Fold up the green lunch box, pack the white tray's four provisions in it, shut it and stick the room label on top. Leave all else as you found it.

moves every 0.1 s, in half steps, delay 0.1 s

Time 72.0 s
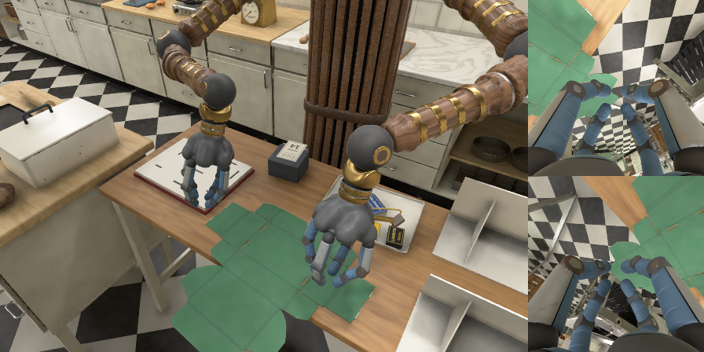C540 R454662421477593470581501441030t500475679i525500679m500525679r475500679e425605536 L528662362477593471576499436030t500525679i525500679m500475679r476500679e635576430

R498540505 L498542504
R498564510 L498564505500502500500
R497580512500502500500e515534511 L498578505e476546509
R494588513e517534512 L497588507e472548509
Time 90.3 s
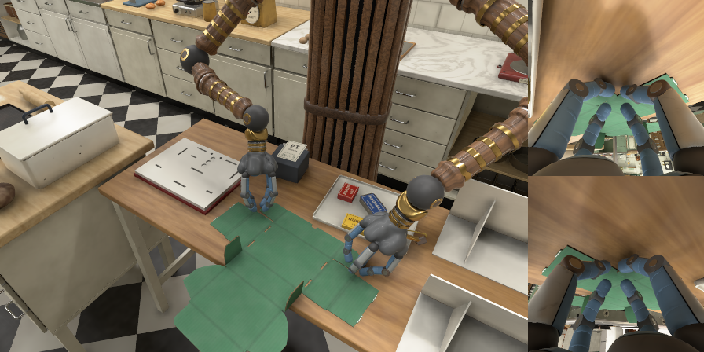C540 R489709461500588453576469443030t500475679i523495678m500525679r475500679e430633579 L558710401454589493568530433028t500523678i522506677m500475679r476500679e669592446

R505494498491500485500i505517502 L491496509514500513500i513483505
R505494498491500487500i506517503 L491494511512500512500i512482505
R508492497492500490500i507518503 L491492511509500509500i511481504
Ri509519504 L488494512506500507500i510480504
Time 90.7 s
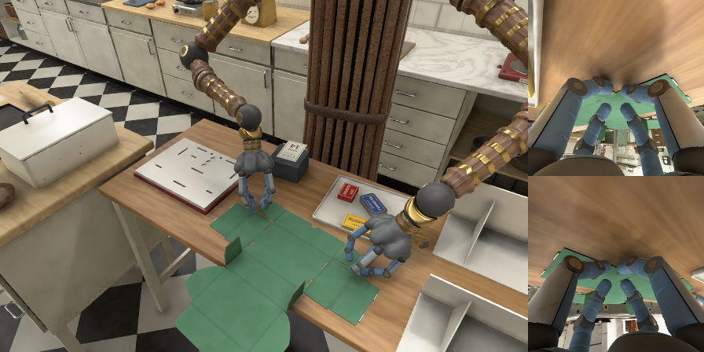C540 R488708461508585448573460445030t500475679i520496677m500525679r475500679e429632585 L558709401448586500565540436030t500525679i526507679m500475679r476500679e671596448

R508498497497502497500i511520504 Li509479503
Ri512520505 Lt500499500i508479503
Ri514519505 Li507478502
R511502496497500497500i515519505 L487500514i507477502
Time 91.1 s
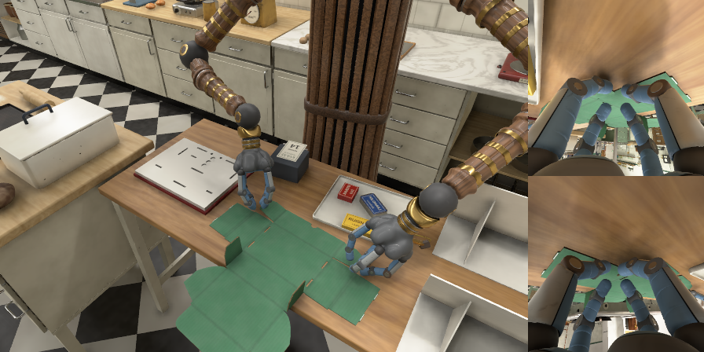C540 R488707461509584447572458446030t500475679i519499676m500525679r475500679e429632587 L558708401447585501565541436030t500525679i527507680m500475679r476500679e672597449

Ri516519506 L487494514505498504500i506476502
R511502494496502494500i517519506 L486488516506498505500i506475501
R511498494i519519506 L484486517i506475501e495502498
R514496493i520520507 L481488518i506474501e494500495
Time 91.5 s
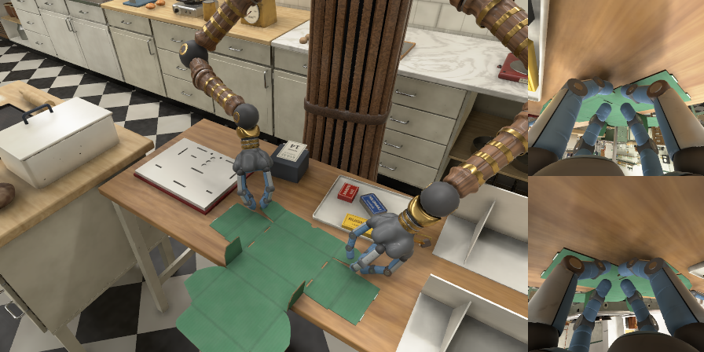C540 R488707461511584446571456446030t500475679i519499676m500525679r475500679e428631588 L558707401446584502565543437029t500524679i525505679m500475679r476500679e673596449

R515492491i521519507 L478490519i509473502e493502497
R516490490i521519507 L480490520i512474504e496506500
R510488492i514515502 L485490513i506496503e495502498
R509480495i503507499 L492482507t500499499i496512500e501494498
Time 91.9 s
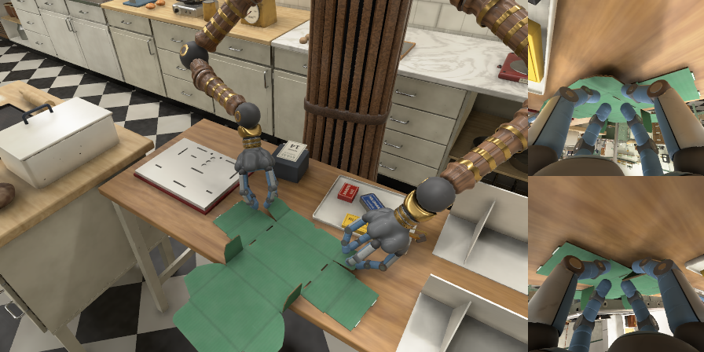C540 R490705459512583446571455446031t500475679i538515683m500526679r475500679e429632586 L555704404445584503564544437031t500526680i531478680m500475679r476500679e672595448

R512472492i498503498 L489474515i494516499e497484492
R518466489i494500498m500498499 L482468520i495512498
R525466483501500503500i492499498m500497499 L476470524500500500500t500497498i497510499
R529474476i490499497 L470476528498500499500
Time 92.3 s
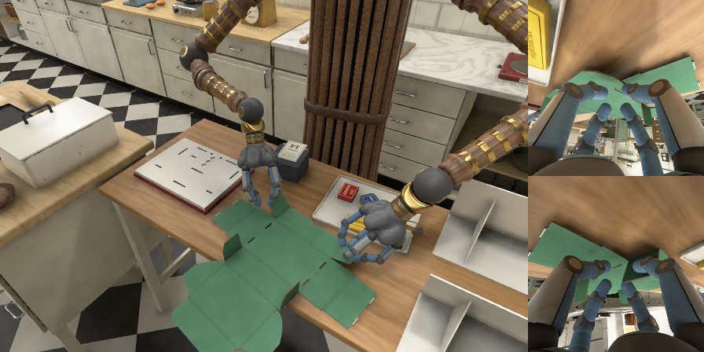C540 R493699457511583446571455446033t500475679i538513683m499528680r475500679e429632584 L552699406445584503564544438032t500527680i526495679m500475679r476500679e673590447

R533482471501500503500i488500496m502495498 L464486532496500498500
R535492470502500505500i490491497m501498499 L463496534497500497500e470486480
R541508468i495489499 L461510537t500501501e464498482
R544522465i498490500 L459522537
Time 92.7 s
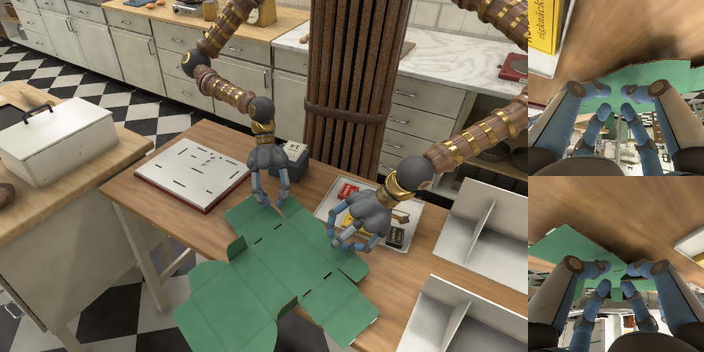C540 R501697450509585448573459446029t500475679i526508679m500524678r475500679e432634573 L544697413447585501565542437029t500524678i525500679m500475679r476500679e669586443

R541534468i499496500m500501501 L462536536
R534544474i499498500 L469544530
R523546484 L479544521
R512536492i499499499 L490534513
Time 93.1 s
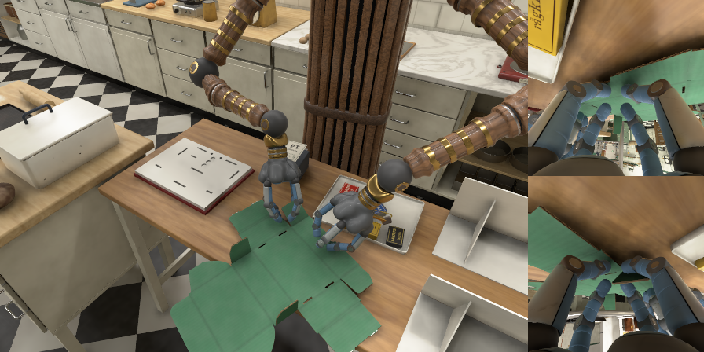C540 R509705443509585448573459445030t500475679i525501679m500525679r475500679e440639564 L536706420447585501565542437030t500525679i524500679m500475679r476500679e662592442

R498502504501500503500 L501500503496500498500
R488466512502500505500 L511466494494500495500
R479442521505500509500 L522442486490500493500e510452487
R470434528508500512500 L530434478487500490500
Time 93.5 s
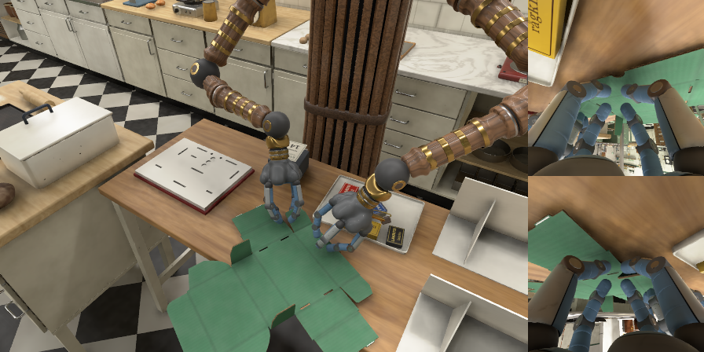C540 R508704444506586449574462445030t500475679i524500679m500525679r475500679e441640563 L538704419449586499566538435030t500525679i524500679m500475679r476500679e661593442

R456436535510500516500 L537434462486500487500
R441444535513502519500 L541442448485500484500
R424462518515502520500 L525462430484500482500
R411482497516502518500 L505484415484498482500e449468473
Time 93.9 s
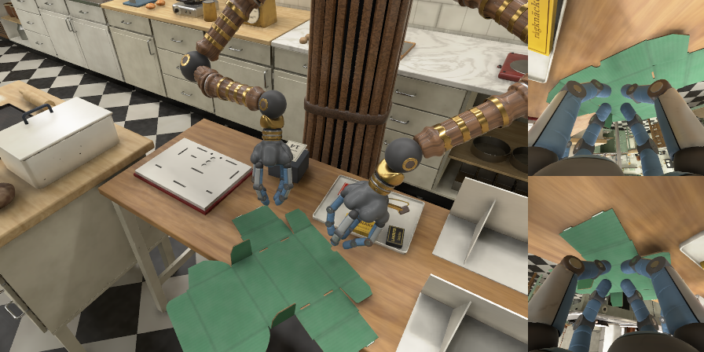C540 R497691451495589455578475442030t500475679i524500679m500525679r475500679e434632562 L546691408458590488569524432030t500525679i524500679m500475679r476500679e666580440

R404496485516504518500 L494496407483496484500e436478471
R405502481516504518500 L492500406483496484500
R413512485516504518500 L493512413484498482500
R424524488514502517500 L494526425485498484500
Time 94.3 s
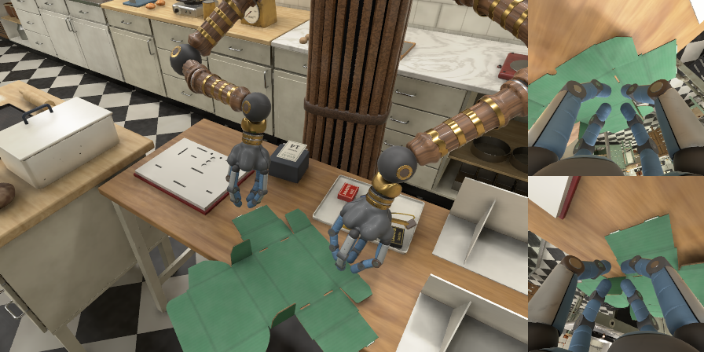C540 R478690448483592465579491439030t500475679i524500679m500525679r475500679e428623556 L546690390468592479572509432030t500525679i524500679m500475679r476500679e655574434

R449546492e500490480 L497548453489498491500
R475562497 L498564479
R493558501499502502500 L500560496e471540502
R501542503 L501544503e477530503
